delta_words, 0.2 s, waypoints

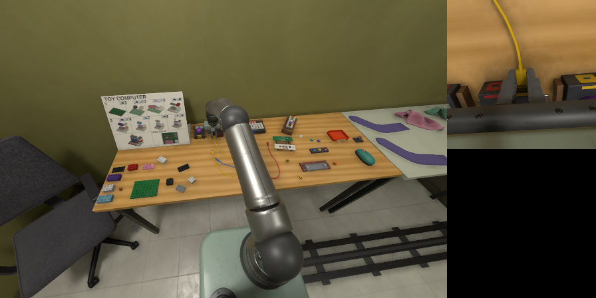R -62 704 697, 0 100 1, -99 0 -12, 14. Base. Head -6 50. Camera 729, 0 77 64, 100 0 0

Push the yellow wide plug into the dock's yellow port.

R left 1 away 9 tipaway 1 close 14 B500500500
